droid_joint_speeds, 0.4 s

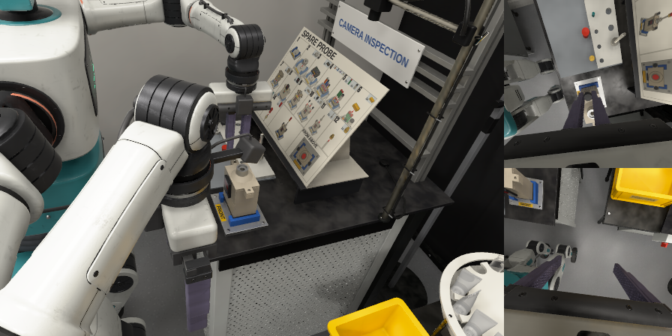R joints 108 97 -79 143 -68 108 -131, 230 -350 224, 0 0 -100, 0 -100 0, 128. L joints 94 12 -88 92 94 -92 165, 426 -6 159, 0 0 -100, 100 -10 0, 18. Torso joints 359. Base. Camera 179 -633 653, 33 70 -63, 93 -35 9

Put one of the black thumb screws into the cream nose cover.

[0.00, 0.00, 0.00, 0.00, 0.00, 0.00, 0.00, 0.00, -0.03, 0.00, -0.02, 0.01, -0.03, 0.03, 0.00, 0.94, 0.000, 0.000, 0.000, 0.000]
